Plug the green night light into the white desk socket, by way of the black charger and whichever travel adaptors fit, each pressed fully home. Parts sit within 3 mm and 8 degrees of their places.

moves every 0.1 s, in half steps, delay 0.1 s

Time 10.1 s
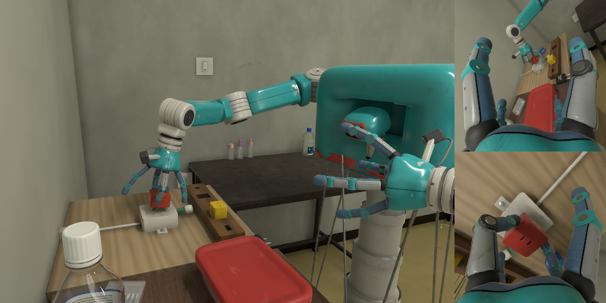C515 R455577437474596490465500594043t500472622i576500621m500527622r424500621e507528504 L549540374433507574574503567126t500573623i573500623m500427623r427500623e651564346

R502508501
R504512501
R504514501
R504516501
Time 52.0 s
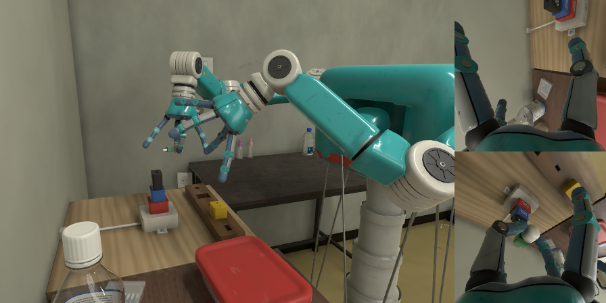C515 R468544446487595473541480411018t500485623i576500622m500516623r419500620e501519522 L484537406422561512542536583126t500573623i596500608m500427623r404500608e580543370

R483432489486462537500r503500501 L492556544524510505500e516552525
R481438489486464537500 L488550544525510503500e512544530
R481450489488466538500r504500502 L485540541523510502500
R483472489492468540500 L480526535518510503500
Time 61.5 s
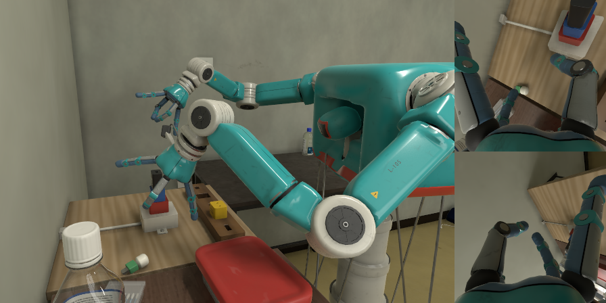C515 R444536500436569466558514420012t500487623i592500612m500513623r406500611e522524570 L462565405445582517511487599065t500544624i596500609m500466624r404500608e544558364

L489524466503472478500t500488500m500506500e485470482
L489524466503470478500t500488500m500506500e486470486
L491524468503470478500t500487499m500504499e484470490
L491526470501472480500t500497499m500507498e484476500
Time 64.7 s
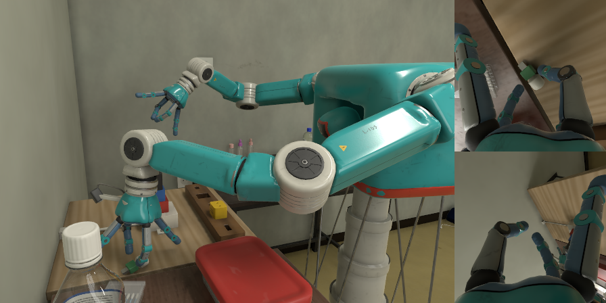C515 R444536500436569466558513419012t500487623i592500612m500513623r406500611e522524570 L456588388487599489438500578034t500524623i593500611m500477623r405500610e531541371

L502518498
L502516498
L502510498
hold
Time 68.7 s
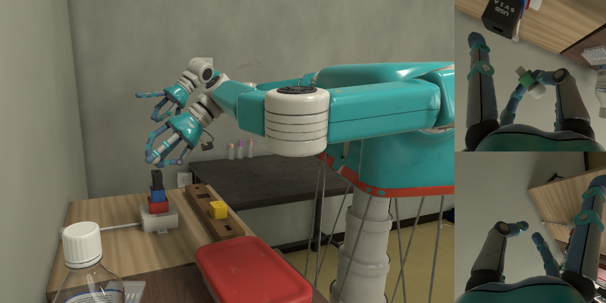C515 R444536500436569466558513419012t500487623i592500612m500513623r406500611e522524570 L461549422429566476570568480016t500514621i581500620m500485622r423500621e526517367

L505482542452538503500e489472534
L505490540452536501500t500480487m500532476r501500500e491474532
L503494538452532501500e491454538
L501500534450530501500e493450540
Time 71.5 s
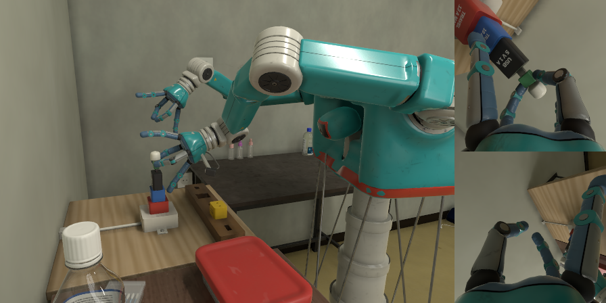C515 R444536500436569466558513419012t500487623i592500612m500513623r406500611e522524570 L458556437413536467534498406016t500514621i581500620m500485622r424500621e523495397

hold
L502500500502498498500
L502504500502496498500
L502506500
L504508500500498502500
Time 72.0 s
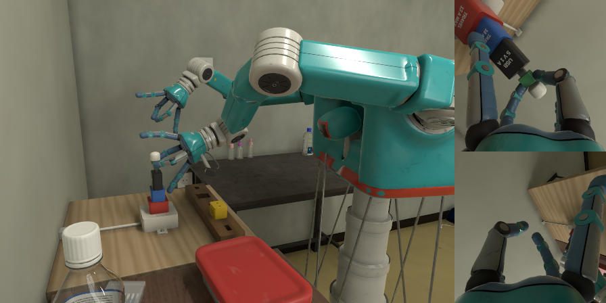C515 R444536500436569466558513419012t500487623i592500612m500513623r406500611e522524570 L458557437413537466536498407016t500514621i581500620m500485622r424500621e523496398

L504510500
L504512500
L504514500
L504516500
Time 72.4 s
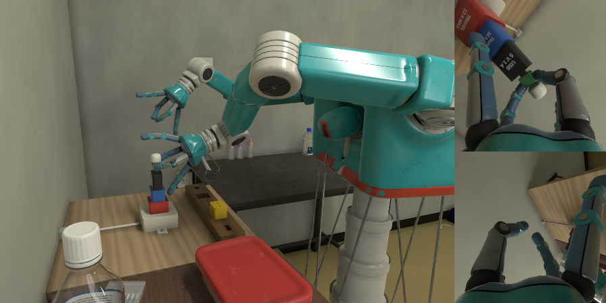C515 R444536500436569466558514419012t500487623i592500612m500513623r406500611e522524570 L458557437413535465537499407016t500514621i581500620m500485622r424500621e523497398

L502518498
L504518498
L504520500
L504524500
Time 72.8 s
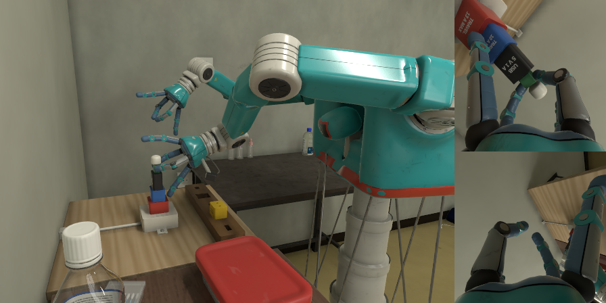C515 R444536500436569466558514419012t500487623i592500612m500513623r406500611e522524570 L458559437413534465537499407016t500514621i581500620m500485622r424500621e523498399

L504528500t500478486i503500498m500531478r501500500
L500498500500500500500
L500492500500500498500
hold
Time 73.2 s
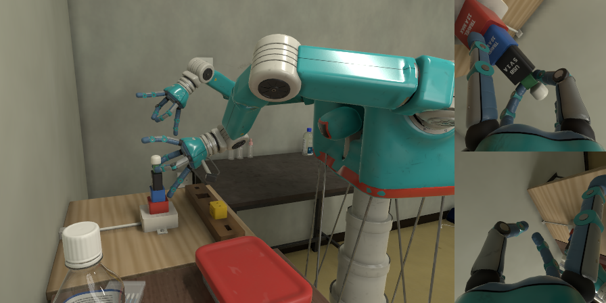C515 R444536500436569466558513419012t500487623i592500612m500513623r406500611e522524570 L458559437413534465537499407016t500514622i581500620m500485622r425500622e523498399

hold
hold
L502496500
L504496500
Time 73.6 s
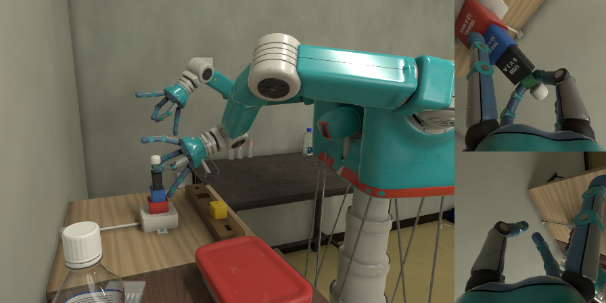C515 R444536500436569466558513419012t500487623i592500612m500513623r406500611e522524570 L458559437413535465537499407016t500514622i581500620m500485622r425500622e523498399

L504492500500502500500
L504490500
L502490500500500500500
hold
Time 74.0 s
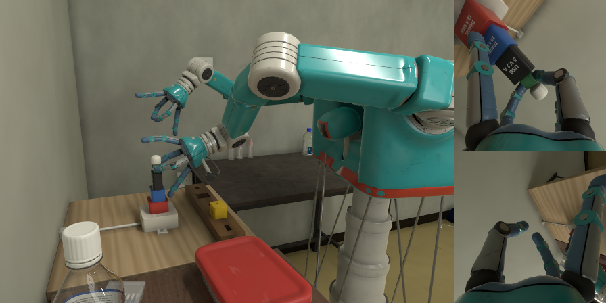C515 R444536500436569466558513419012t500487623i592500612m500513623r406500611e522524570 L458559437413536466536499407016t500514622i582500620m500485622r425500622e523497398

hold
L504492500
Lt500484490i502500499m500525484
Lt500494497i501500500m500510496
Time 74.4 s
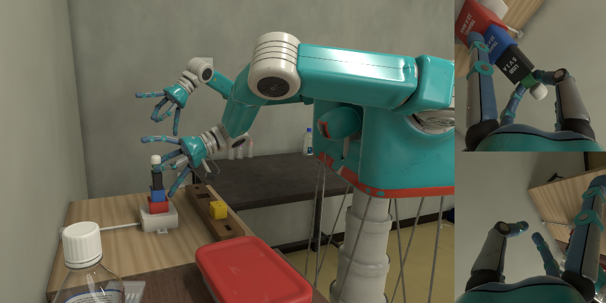C515 R444536500436569466558513419012t500487623i592500612m500513623r406500611e522524570 L458559437413536466536499407016t500514622i582500620m500485622r425500622e523497398

L502494500t500501500m500499500
Lt500502500m500498500
Lt500503500i499500500m500497500
L504500500t500503500i499500501m500497500
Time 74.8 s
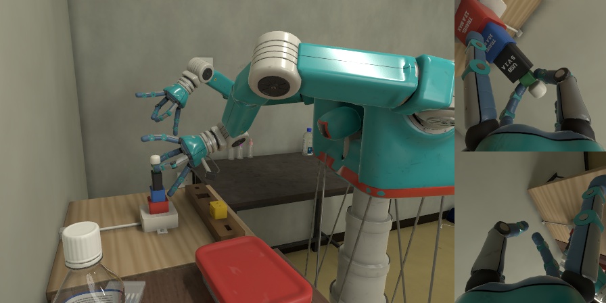C515 R444536500436569466558514419012t500487623i592500612m500513623r406500611e522524570 L458558437413535466536499407021t500516622i582500619m500482623r425500622e523497398

Lt500508500i507500495m500492500r490500495
Lt500508501i511500493r487500493
Li511500492r484500491
Lt500503501i509500493
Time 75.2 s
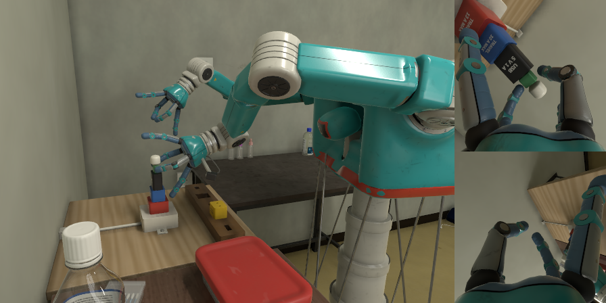C515 R444536500436569466558513419012t500487623i592500612m500513623r406500611e522524570 L458558437413535466536499407035t500524623i589500615m500476623r416500617e523497398

Lr492500494
Lt500501500i503500497r496500496
Lm500499500r497500497
Li502500498
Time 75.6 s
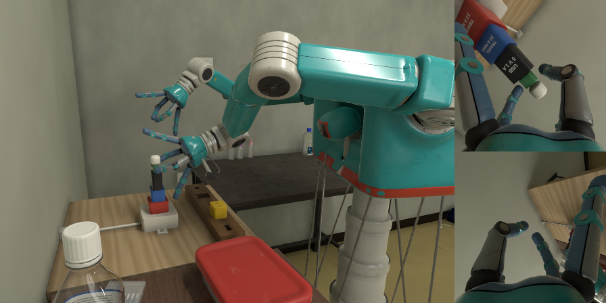C515 R444536500436569466558513419012t500487623i592500612m500513623r406500611e522524570 L458559437413535466536499407039t500526623i595500610m500474623r407500611e523497398

Li502500498
Li502500498
Li502500498
L508492502
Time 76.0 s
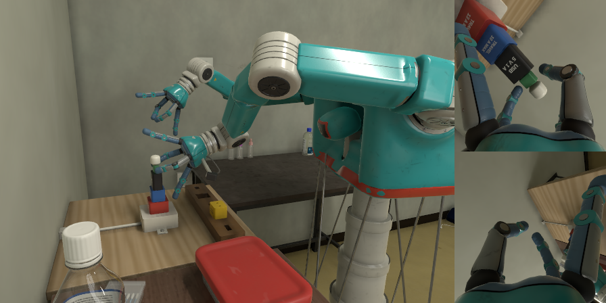C515 R444536500436569466558513419012t500487623i592500612m500513623r406500611e522524570 L458559437413535466536499407040t500526623i593500611m500473623r407500611e523497398

L514488504i502500498
L522482507
L530476509
L538472507i502500498
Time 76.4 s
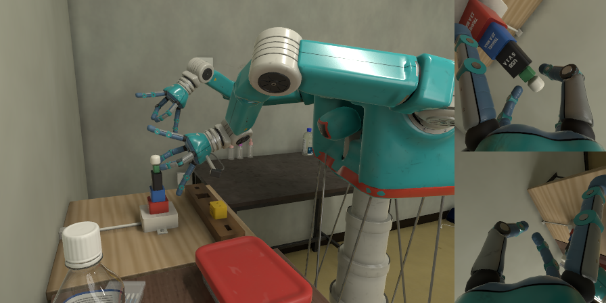C515 R444536500436569466558513419012t500487623i592500612m500513623r406500611e522524570 L462556438413535466536499407040t500526623i592500612m500473623r407500611e523495399

L542470501i504500496
L544472485
L543472467e505474462
L541476453
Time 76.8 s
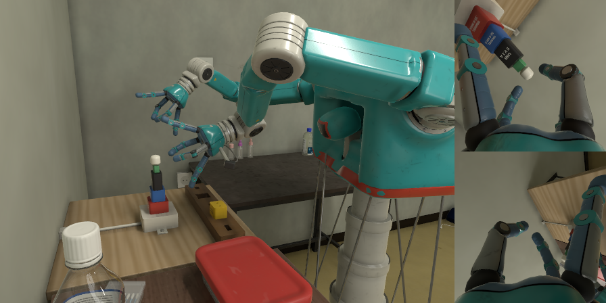C515 R444536500436569466558513419012t500487623i592500612m500513623r406500611e522524570 L471551436413535466536499407040t500526623i592500612m500473623r407500611e524490397

L534482449
L530484447
L526486449
L521490461
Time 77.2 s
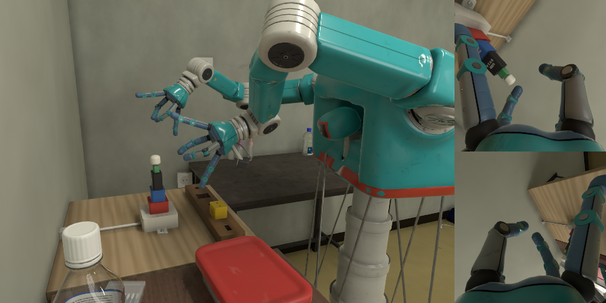C515 R444536500436569466558513419012t500487623i592500612m500513623r406500611e522524570 L478547425413535466536499407040t500526623i592500612m500473623r407500611e526484387

L513492478
L506496490
L502496496
hold
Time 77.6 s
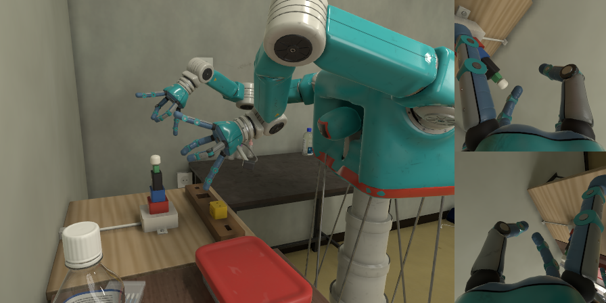C515 R444536500436569466558513419012t500487623i592500612m500513623r406500611e522524570 L480546420413535466536499407040t500526623i592500612m500473623r407500611e527482381

hold
hold
hold
hold
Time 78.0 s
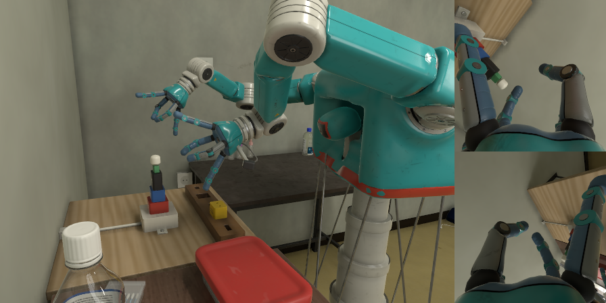C515 R444536500436569466558513419012t500487623i592500612m500513623r406500611e522524570 L480546420413535466536499407040t500526623i592500612m500473623r407500611e527482381

hold
hold
hold
hold
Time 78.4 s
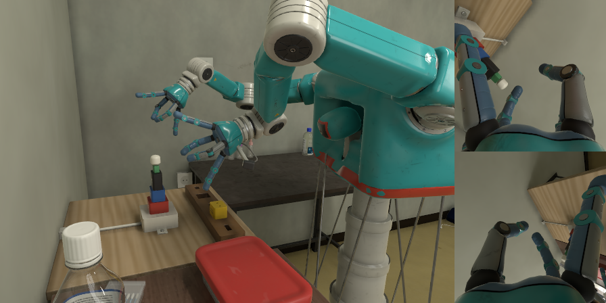C515 R444536500436569466558513419012t500487623i592500612m500513623r406500611e522524570 L480546420413535466536499407040t500526623i592500612m500473623r407500611e527482381

hold
hold
hold
hold
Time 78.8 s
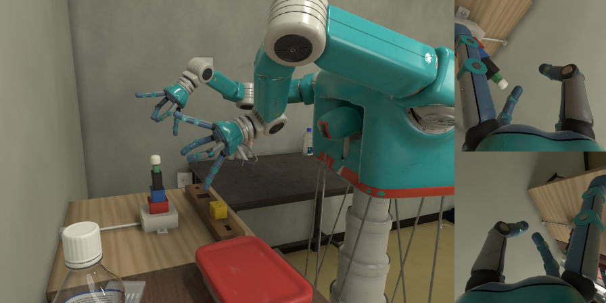C515 R444536500436569466558513419012t500487623i592500612m500513623r406500611e522524570 L480546420413535466536499407040t500526623i592500612m500473623r407500611e527482381

hold
hold
hold
hold
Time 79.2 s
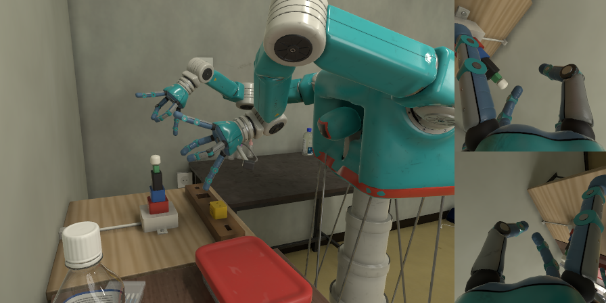C515 R444536500436569466558513419012t500487623i592500612m500513623r406500611e522524570 L480546420413535466536499407040t500526623i592500612m500473623r407500611e527482381

done
